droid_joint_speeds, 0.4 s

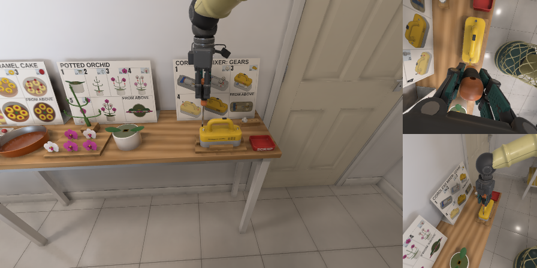R joints 152 -5 31 87 -10 -66 121, 719 98 256, 0 1 -100, -100 -6 0, 31. Torso joints 503. Camera 136 13 515, 78 12 -61, 15 -99 0

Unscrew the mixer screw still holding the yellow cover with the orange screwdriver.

[0.03, -0.06, -0.07, 0.00, 0.11, 0.01, 0.29, 0.80, 0.000]
